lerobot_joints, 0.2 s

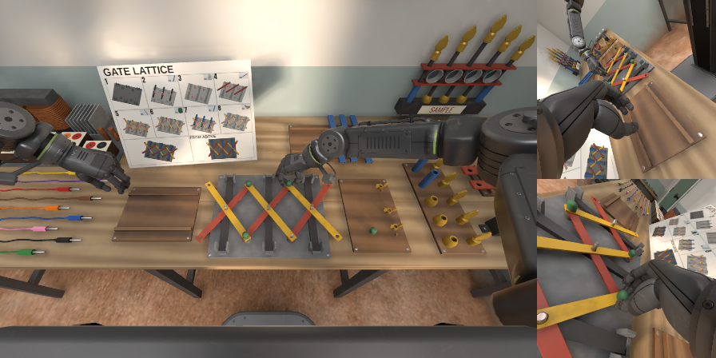R joints 85 33 -117 89 115 -28 -44, 504 -61 39, 0 0 -100, 17 98 0, 14, tips 12 26 105, 20 52 106, 4 53 105, -9 35 47, -18 35 43. L joints 99 81 -114 98 128 -68 -86, 413 362 150, 0 0 -100, 0 100 0, 20, tips 13 -23 104, 20 -56 105, 6 -56 105, -8 -34 56, -18 -33 50. Torso joints 740. Base. Head 0 55. Camera 126 1 599, 57 0 -82, 0 -100 0
{"right_j1.pos": 85.2, "right_j2.pos": 33.2, "right_j3.pos": -117.3, "right_j4.pos": 88.9, "right_j5.pos": 114.9, "right_j6.pos": -28.0, "right_j7.pos": -44.1, "right_grip.pos": 17, "right_thumb_x.pos": 12.0, "right_thumb_y.pos": 26.1, "right_thumb_z.pos": 104.5, "right_index_x.pos": 20.3, "right_index_y.pos": 52.4, "right_index_z.pos": 105.5, "right_middle_x.pos": 4.4, "right_middle_y.pos": 52.6, "right_middle_z.pos": 105.2, "right_ring_x.pos": -8.9, "right_ring_y.pos": 35.4, "right_ring_z.pos": 47.4, "right_little_x.pos": -18.3, "right_little_y.pos": 35.1, "right_little_z.pos": 42.9, "left_j1.pos": 99.4, "left_j2.pos": 81.4, "left_j3.pos": -113.5, "left_j4.pos": 97.9, "left_j5.pos": 127.5, "left_j6.pos": -68.4, "left_j7.pos": -85.6, "left_grip.pos": 25, "left_thumb_x.pos": 12.7, "left_thumb_y.pos": -23.1, "left_thumb_z.pos": 104.1, "left_index_x.pos": 19.9, "left_index_y.pos": -55.8, "left_index_z.pos": 105.4, "left_middle_x.pos": 5.7, "left_middle_y.pos": -56.4, "left_middle_z.pos": 105.3, "left_ring_x.pos": -8.4, "left_ring_y.pos": -33.9, "left_ring_z.pos": 55.8, "left_little_x.pos": -17.6, "left_little_y.pos": -33.2, "left_little_z.pos": 49.7, "t1.pos": 740.1, "forward.pos": 0.0, "left.pos": 0.0, "turn_left.pos": 0.0, "pan.pos": 0.0, "tilt.pos": 54.9}

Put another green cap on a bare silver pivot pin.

{"right_j1.pos": 88.1, "right_j2.pos": 32.6, "right_j3.pos": -118.6, "right_j4.pos": 90.3, "right_j5.pos": 115.9, "right_j6.pos": -28.1, "right_j7.pos": -42.4, "right_grip.pos": 23, "right_thumb_x.pos": 12.0, "right_thumb_y.pos": 23.1, "right_thumb_z.pos": 104.5, "right_index_x.pos": 20.3, "right_index_y.pos": 55.4, "right_index_z.pos": 105.5, "right_middle_x.pos": 4.4, "right_middle_y.pos": 55.6, "right_middle_z.pos": 105.2, "right_ring_x.pos": -9.1, "right_ring_y.pos": 35.5, "right_ring_z.pos": 47.2, "right_little_x.pos": -18.0, "right_little_y.pos": 35.1, "right_little_z.pos": 42.9, "left_j1.pos": 99.6, "left_j2.pos": 81.5, "left_j3.pos": -113.4, "left_j4.pos": 98.0, "left_j5.pos": 127.5, "left_j6.pos": -68.7, "left_j7.pos": -85.4, "left_grip.pos": 25, "left_thumb_x.pos": 12.7, "left_thumb_y.pos": -23.2, "left_thumb_z.pos": 104.1, "left_index_x.pos": 19.9, "left_index_y.pos": -55.8, "left_index_z.pos": 105.4, "left_middle_x.pos": 5.7, "left_middle_y.pos": -56.5, "left_middle_z.pos": 105.3, "left_ring_x.pos": -8.4, "left_ring_y.pos": -33.9, "left_ring_z.pos": 55.8, "left_little_x.pos": -17.3, "left_little_y.pos": -33.2, "left_little_z.pos": 49.8, "t1.pos": 738.6, "forward.pos": 0.1, "left.pos": -0.1, "turn_left.pos": 0.0, "pan.pos": 0.0, "tilt.pos": 54.9}
